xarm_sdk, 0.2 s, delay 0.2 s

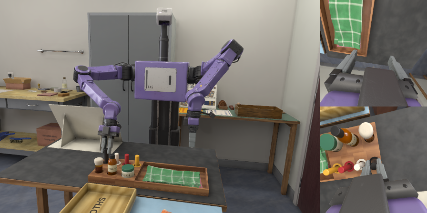R 537 -180 89, 41 1 -91, 3 -100 0, 19. L 453 229 152, 0 0 -100, -100 -3 0, 94. Base. Camera 1502 260 533, -96 -18 -20, -19 98 3
right.set_servo_cartesian([536.9, -180.3, 88.6, -179.8, -23.9, 1.4])
right.set_gripper_position(174)
left.set_servo_cartesian([452.6, 229.0, 152.1, 179.7, -0.1, -88.3])
left.set_gripper_position(847)
base.move(0.0, 0.0, 0.0)

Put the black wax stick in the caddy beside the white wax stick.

right.set_servo_cartesian([537.0, -180.4, 68.9, -179.7, -24.0, 1.5])
right.set_gripper_position(4)
left.set_servo_cartesian([452.7, 229.2, 152.3, 179.7, -0.1, -88.3])
